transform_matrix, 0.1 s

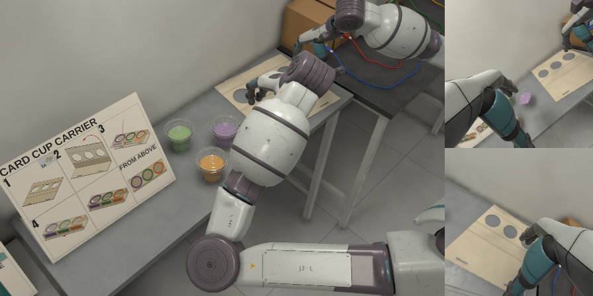R 812 -109 1023, -17 0 -99, 98 4 -17, 119, tips 21 -13 152, 30 129 154, 6 130 154. L 650 198 1123, 1 0 -100, -100 0 -1, 119, tips 22 14 152, 30 -130 154, 6 -130 154. Base. Camera 27 806 1982, 53 -38 -76, -58 -82 0
right matrix: -0.034 0.985 -0.171 0.812 0.999 0.035 0.002 -0.109 0.008 -0.171 -0.985 1.023; gripper: 0.119; thumb: 0.021 -0.013 0.152; index: 0.030 0.129 0.154; middle: 0.006 0.130 0.154
left matrix: -0.001 -1.000 0.011 0.650 -1.000 0.001 0.002 0.198 -0.002 -0.011 -1.000 1.123; gripper: 0.119; thumb: 0.022 0.014 0.152; index: 0.030 -0.130 0.154; middle: 0.006 -0.130 0.154
base: 0.000 0.000 0.000

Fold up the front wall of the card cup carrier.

right matrix: -0.034 0.980 -0.195 0.822 0.999 0.034 -0.002 -0.106 0.004 -0.195 -0.981 1.014; gripper: 0.109; thumb: 0.021 -0.005 0.153; index: 0.030 0.121 0.155; middle: 0.006 0.121 0.154
left matrix: 0.000 -0.997 0.079 0.650 -1.000 0.001 0.008 0.165 -0.008 -0.079 -0.997 1.098
